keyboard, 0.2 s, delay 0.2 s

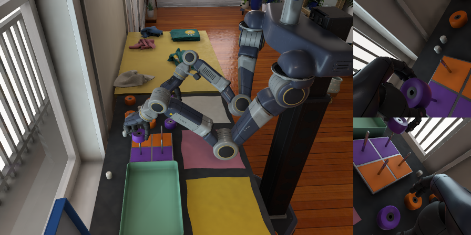R -29 726 1068, 0 100 0, -88 0 -48, 77, tips 15 0 124, 24 93 126, 6 93 125, -10 40 66, -22 39 60. L -150 717 848, 0 100 0, 88 0 -48, 50, tips 15 -13 124, 24 -78 126, 6 -78 125, -10 -43 56, -22 -42 51. Base. Camera 848, 0 60 80, 100 0 0

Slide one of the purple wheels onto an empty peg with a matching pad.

L> a1 f6 w1 x15
